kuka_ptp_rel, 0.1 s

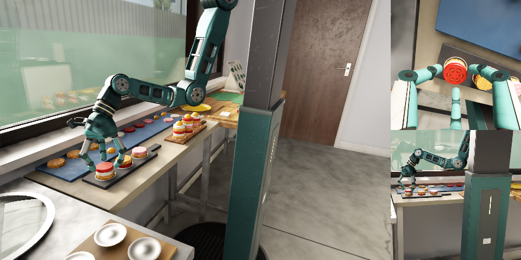R joints -62 11 95 14 -69 159, 260 389 60, 0 0 -100, -14 -99 0, 60, tips 0 -40 152, 33 19 152, -33 19 152. Torso joints 763. Base. Camera -292 851 426, 43 -83 -35, -88 -47 4

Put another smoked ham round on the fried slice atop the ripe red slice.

PTP_REL {A1 1.76, A2 -1.80, A3 3.60, A4 0.36, A5 -1.88, A6 -0.35}
GRIP(64.7)
SET_middle({middle_x -1.0, middle_y 1.3, middle_z 0.1})
